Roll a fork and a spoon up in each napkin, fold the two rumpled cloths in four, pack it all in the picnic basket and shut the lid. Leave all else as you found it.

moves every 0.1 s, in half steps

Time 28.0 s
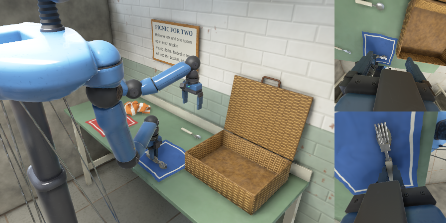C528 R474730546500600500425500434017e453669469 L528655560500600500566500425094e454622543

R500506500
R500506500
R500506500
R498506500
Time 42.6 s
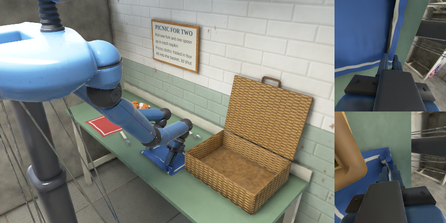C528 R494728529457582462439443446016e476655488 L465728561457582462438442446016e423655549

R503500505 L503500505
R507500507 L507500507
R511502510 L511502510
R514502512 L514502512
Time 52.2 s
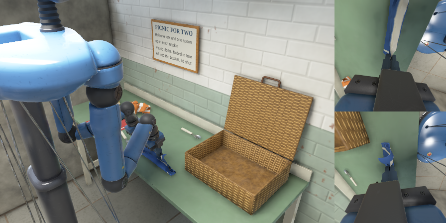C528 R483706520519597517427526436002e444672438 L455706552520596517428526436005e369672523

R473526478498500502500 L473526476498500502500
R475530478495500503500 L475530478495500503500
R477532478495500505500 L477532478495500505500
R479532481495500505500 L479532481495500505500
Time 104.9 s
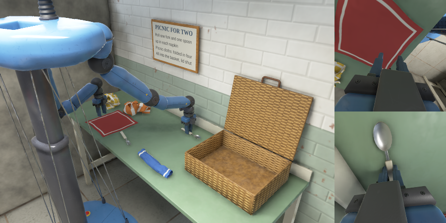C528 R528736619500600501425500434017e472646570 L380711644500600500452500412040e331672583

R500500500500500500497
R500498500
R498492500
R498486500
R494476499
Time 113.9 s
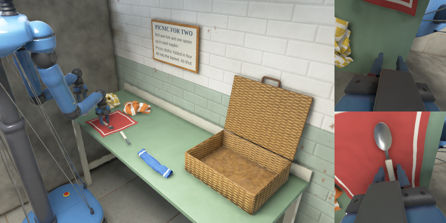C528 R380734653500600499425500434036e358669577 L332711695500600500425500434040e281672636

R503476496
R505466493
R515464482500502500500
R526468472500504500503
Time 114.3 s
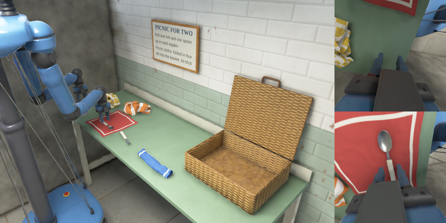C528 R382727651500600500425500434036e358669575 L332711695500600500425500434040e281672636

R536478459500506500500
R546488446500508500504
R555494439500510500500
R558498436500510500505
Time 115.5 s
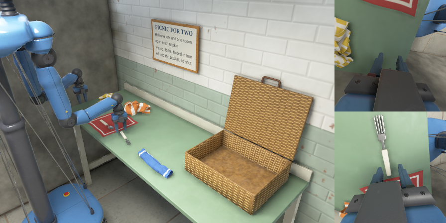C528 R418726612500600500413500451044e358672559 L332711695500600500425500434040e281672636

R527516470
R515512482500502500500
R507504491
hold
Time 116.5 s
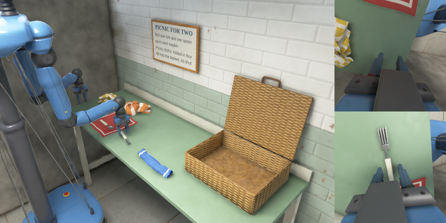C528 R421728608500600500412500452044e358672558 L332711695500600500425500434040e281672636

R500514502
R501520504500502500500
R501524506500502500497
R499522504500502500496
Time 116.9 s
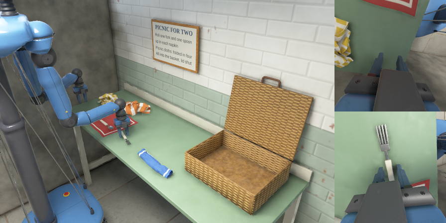C528 R421734609500600500412500453036e359672559 L332711695500600500425500434040e281672636

R500516502
R502508502
R500504502
hold
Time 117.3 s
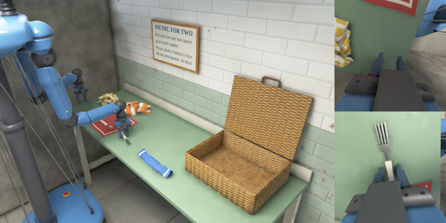C528 R421735609500600500411500454036e359672559 L332711695500600500425500434040e281672636

hold
hold
R500498500500500500497
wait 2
R500500500500500500497
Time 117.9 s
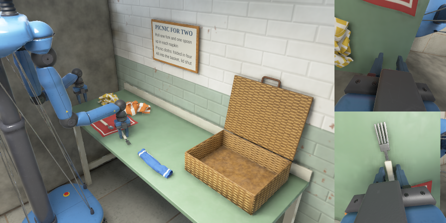C528 R421735609500600500411500454033e359672559 L332711695500600500425500434040e281672636

hold
R500500500500500500497
hold
R500500500500500500497
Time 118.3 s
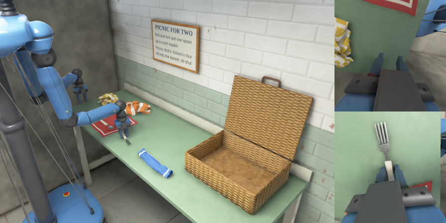C528 R421735609500600500411500454024e359672559 L332711695500600500425500434040e281672636

hold
R500498500500500500497
hold
R500500500500500500497
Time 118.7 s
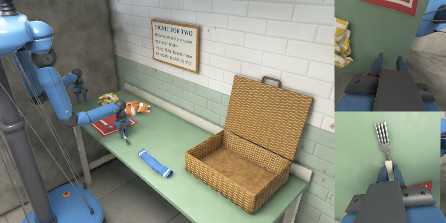C528 R421735609500600500411500454018e359672559 L332711695500600500425500434040e281672636

hold
R500500500500500500497
hold
R500498498500500500497
R500498498500500500497
R500500500500500500497
hold
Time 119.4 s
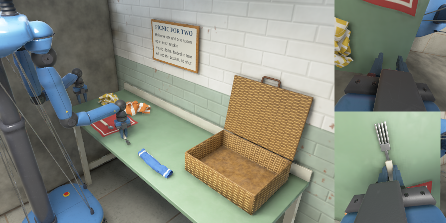C528 R421735609500600500411500454017e359672559 L332711695500600500425500434040e281672636

R500500500500500500497
hold
R498496500
R498490500
R498482502
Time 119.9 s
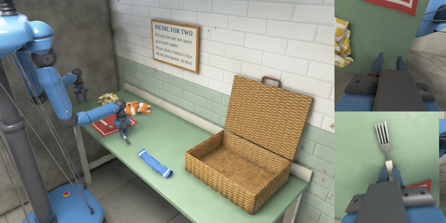C528 R421734609500600500411500454017e359672559 L332711695500600500425500434040e281672636

R495472503
R490464511500498500500
R481464519500496500500
R471470532500494500500
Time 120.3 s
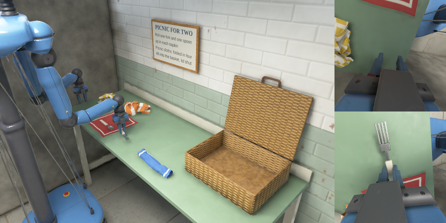C528 R418727613500600500412500452017e358672559 L332711695500600500425500434040e281672636

R459480545500492500500
R450490553500490500500
R445494559500488500500
R442496562500486500500
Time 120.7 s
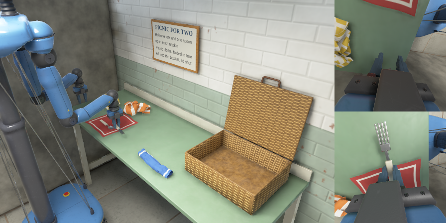C528 R408725623501600500416500446017e358672561 L332711695500600500425500434040e281672636

R442498564500486500500
R442498562500488502500
R443498560500488502500
R445500557502488500500
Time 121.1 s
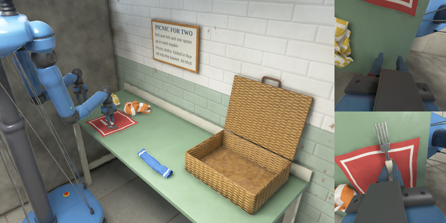C528 R393724639500600499423500436017e358671567 L332711695500600500425500434040e281672636

R452504554502492500500
R457508548500494500500
R461512543
R466514536
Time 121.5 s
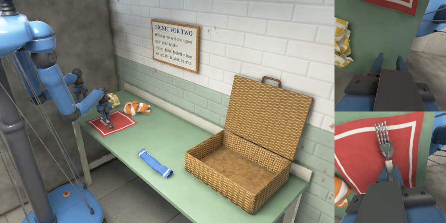C528 R384727649501600499425500434017e358670573 L332711695500600500425500434040e281672636

R471512530
R478510523
R488506514
R493502507
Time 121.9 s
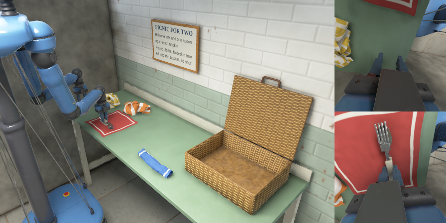C528 R380728654501600499425500434017e357669577 L332711695500600500425500434040e281672636

hold
R500500500
R500500500
hold
R500500500
R500502500
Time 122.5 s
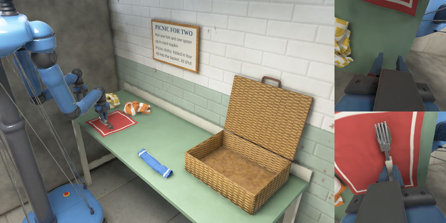C528 R380729654501600499425500434017e357669577 L332711695500600500425500434040e281672636

R500504500
R500506500502500500500
R500508498
R500510498500500502500
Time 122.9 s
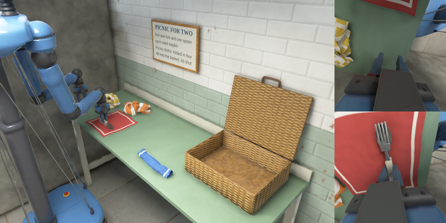C528 R380731654500600500425500434017e357669577 L332711695500600500425500434040e281672636

R500510500
R500508500
R498506500
R498504498
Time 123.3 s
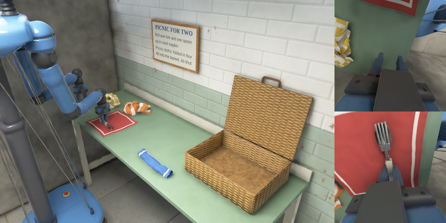C528 R380732654500600500425500434017e358669577 L332711695500600500425500434040e281672636

R500502498
hold
R500500500
hold
hold
R500500500500500500519
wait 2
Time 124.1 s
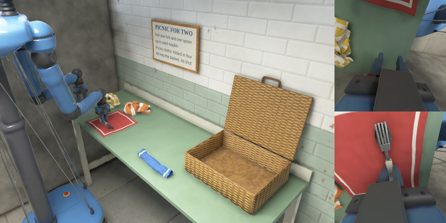C528 R380733653500600500425500434017e358669577 L332711695500600500425500434040e281672636

hold
hold
hold
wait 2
R500494500 L503500496
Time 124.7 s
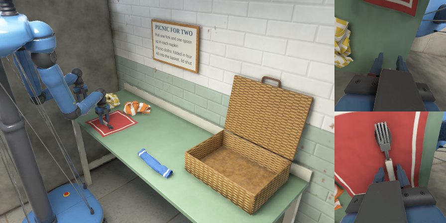C528 R380733653500600500425500434036e358669577 L332711695500600500425500434040e281672636

R500486498 L505502493
R501476496 L508502485
R501470494502500500497 L514504476500500500497
R502468484 L519508464
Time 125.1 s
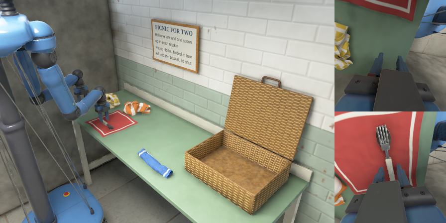C528 R380728653500600501425500434036e357669576 L334712691500600500425500434040e281672635

R504472470 L525512453
R504482456 L531514442
R506490444498500500495 L536518435500500500495
R507496436 L536520431
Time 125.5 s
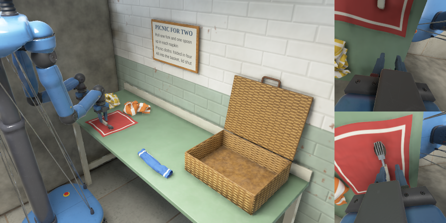C528 R381723642500600500425500434028e356671568 L341716677500600501425500434032e278672632

R508500432500500500496 L536520431498498500495
R508502434 L536522433
R507504438 L536524435500500500497
R506508448 L531526442
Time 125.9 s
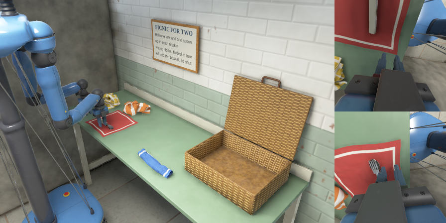C528 R383724628499600501425500434024e352672555 L349721662499600501425500434024e276672632

R504512458 L525528451498500498500
R501514468 L520528462
R499516478 L514524474
R500512488 L509518483
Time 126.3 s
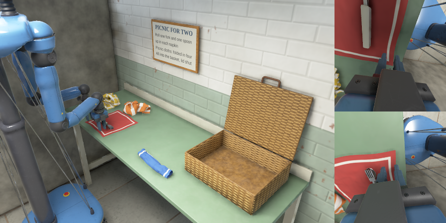C528 R383727621499600501425500434024e349672549 L353727655500600500425500434024e277672632

R499508494 L503512490
hold
hold
L500500500
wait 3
L502498500
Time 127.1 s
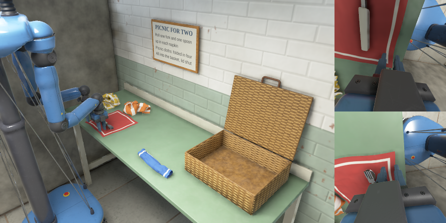C528 R383728621500600501425500434024e349672548 L354728654500600500425500434024e277672632

hold
hold
hold
R500504498 L500504498
R500508498 L500508500
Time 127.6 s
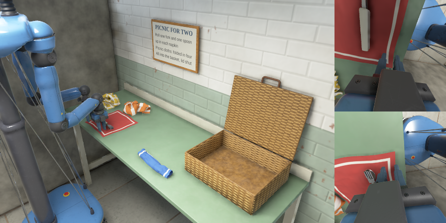C528 R383728621500600501425500434024e348672548 L354728654500600500425500434024e277672633

R498514498 L500514502
R498520500 L502520502
R498522500498500498500 L502522502
R498520498 L502522502
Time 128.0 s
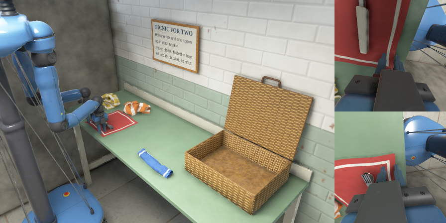C528 R383733620500600500425500434024e348672548 L354732654500600500425500434024e277672633

R500514500 L502516500
R500510500 L500510500
hold
hold
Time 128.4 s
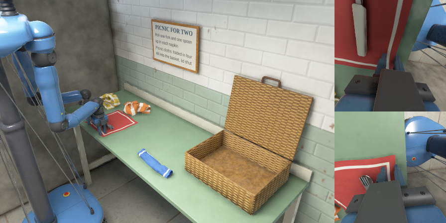C528 R383735620500600500425500434024e348672548 L354735655500600500425500434024e278672633

hold
L500500500
R500502500 L500502500
hold
L500502500
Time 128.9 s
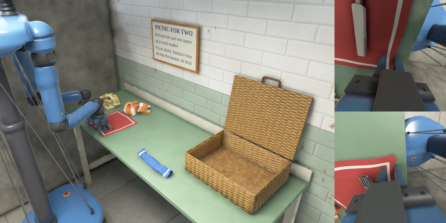C528 R383735620501600500425500434024e348672548 L354735655500600500425500434024e278672633

R498502500 L500504500
L500504500
R500502498500500500496 L500504500500500500496
R502502500
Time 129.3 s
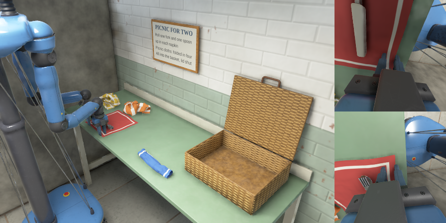C528 R382736620501600500425500434024e348672548 L354736655500600500425500434024e278672633

R504502503 L502504502
R504502503 L504504503
R504502503500500500496 L505504505500500500496
R505504505 L505504505
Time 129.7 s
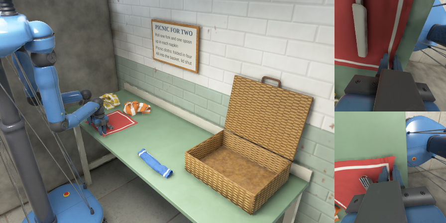C528 R383736621500600500425500434016e349672549 L355736655500600500425500434016e278672633

R505504505500500500496 L503504505500500500496
R505504505 L503504505
R505502505500500500497 L505504505500500500497
R505504505 L505504505
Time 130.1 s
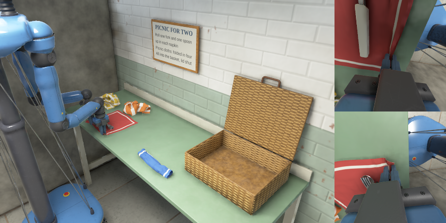C528 R384736621500600500425500433009e349672550 L356736656500600500425500434008e279672633

R506504503500500500497 L503504505502500500497
R504504503
R502504500500500500497 L502504500500500500497
hold
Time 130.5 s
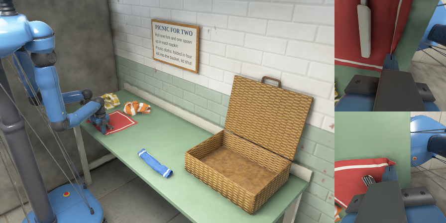C528 R384736622500600500425500433002e349672550 L356736656500600500425500434002e280672633

L500504502
L500504502500500500505
hold
R500504500500500500505
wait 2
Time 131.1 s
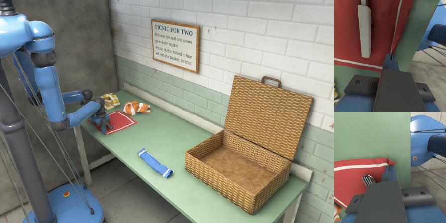C528 R384736622500600500425500433002e349672550 L356736656500600500425500434002e280672633

hold
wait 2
R502500500 L500502502
R502496500 L502498502
R504490503498502500500 L504492503500500502500
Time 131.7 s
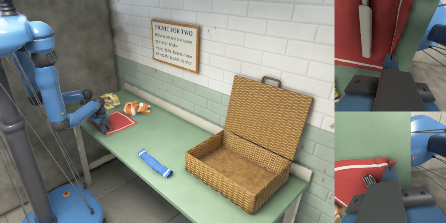C528 R385735622500600500425500433002e349672550 L357735657500600500425500434002e280672633

R505484505 L503484505
R507480507 L505482507
R509480507498500502500 L507482507498498502500
R509480507495500505500 L509482507497498506500
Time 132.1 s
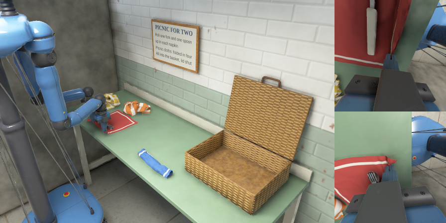C528 R386731624499600498425498434002e351672553 L358732658499600499426498433002e282672634

R511482508495500507500 L509484507495500505500
R511484510495500505500 L509486509495500505500
R511484510495500505500 L509484509495500507500
R511484510493500507500 L509486507495500509500
